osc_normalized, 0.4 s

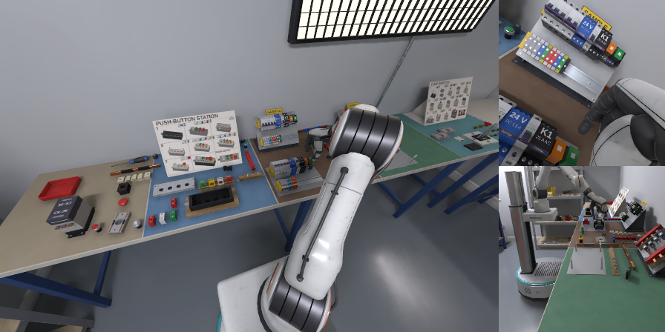R 603 -422 953, 3 3 -100, 99 -12 3, 34, tips 21 28 176, 22 103 178, 9 63 99, -14 59 87, -30 56 80. Base. Head -19 45. Camera 19 127 1588, 67 -23 -71, -32 -95 0

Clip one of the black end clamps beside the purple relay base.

[0.084, 0.389, 0.099, -0.004, 0.011, -0.387, 0.51, 0.000, 0.000, 0.000, -0.006, 0.005, 0.000, 0.000, -0.002, 0.018, -0.006, 0.001, 0.032, -0.003, 0.000, 0.015, 0.000, 0.000, 0.000, 0.000, 0.000]
